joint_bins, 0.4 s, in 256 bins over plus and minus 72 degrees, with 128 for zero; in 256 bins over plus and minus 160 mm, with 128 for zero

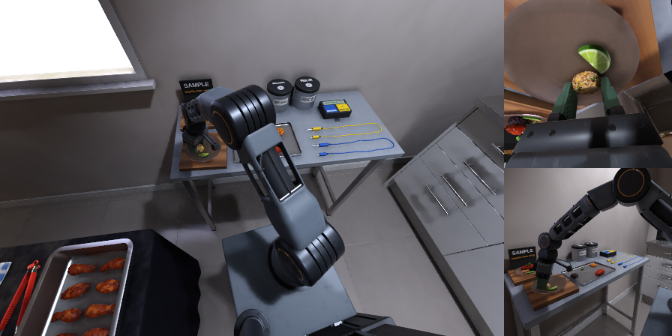R joints -21 42 85 11 42 146, 575 221 41, 13 19 -97, -74 67 3, 40. Torso joints 479. Base. Camera 8 146 645, 54 -16 -83, -28 -96 0

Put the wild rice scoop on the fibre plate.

128 128 128 128 128 128 150 128 128 128 128
